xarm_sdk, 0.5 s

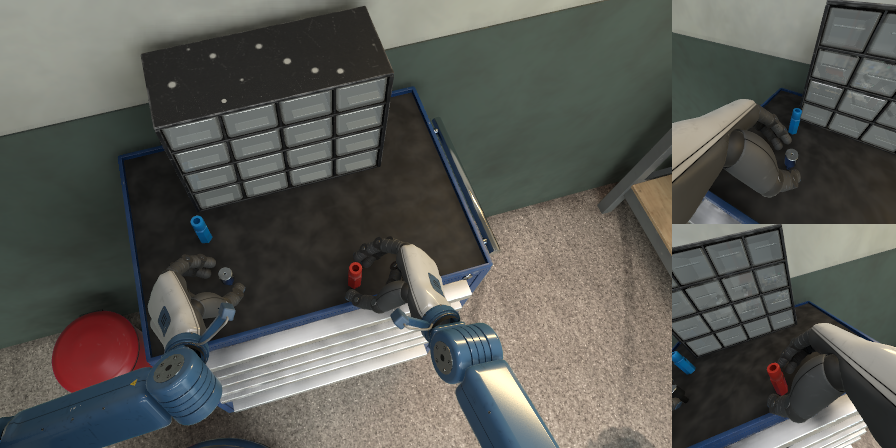R 651 121 1005, -35 63 -70, 87 49 0, 53, tips 22 28 176, 33 103 178, 9 103 177, -14 57 94, -30 56 85. L 457 297 1010, 65 14 -75, 21 -98 0, 51, tips 22 -30 177, 34 -102 178, 9 -102 178, -14 -58 93, -30 -56 85. Camera 380 -92 1968, 29 30 -91, 72 -69 0
right.set_servo_cartesian([651.4, 120.8, 1004.9, -179.7, -45.9, 118.9])
right.set_gripper_position(332)
right.move_thumb(21.8, 28.2, 176.2)
right.move_index(33.3, 102.5, 177.9)
right.move_middle(8.6, 102.8, 177.5)
right.move_ring(-14.2, 57.1, 94.0)
right.move_little(-30.1, 55.6, 84.7)
left.set_servo_cartesian([457.2, 296.5, 1010.1, -179.8, -41.4, 11.7])
left.set_gripper_position(320)
left.move_thumb(21.8, -29.6, 176.9)
left.move_index(33.5, -102.0, 178.3)
left.move_middle(8.6, -102.3, 177.9)
left.move_ring(-13.9, -57.6, 93.4)
left.move_little(-29.8, -55.7, 84.8)

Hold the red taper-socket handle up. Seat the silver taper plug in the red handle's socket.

right.set_servo_cartesian([648.6, 125.8, 998.4, -179.9, -45.9, 118.8])
right.set_gripper_position(309)
right.move_thumb(21.7, 31.0, 176.8)
right.move_index(33.6, 101.8, 178.4)
right.move_middle(8.6, 102.6, 178.3)
right.move_ring(-14.2, 57.0, 94.1)
right.move_little(-30.4, 55.3, 84.6)
left.set_servo_cartesian([463.0, 297.3, 1004.1, -179.8, -41.4, 11.7])
left.set_gripper_position(311)
left.move_thumb(20.9, -31.2, 176.7)
left.move_index(33.5, -102.5, 178.1)
left.move_middle(9.1, -102.2, 177.8)
left.move_ring(-13.9, -56.6, 93.4)
left.move_little(-30.0, -55.3, 84.6)
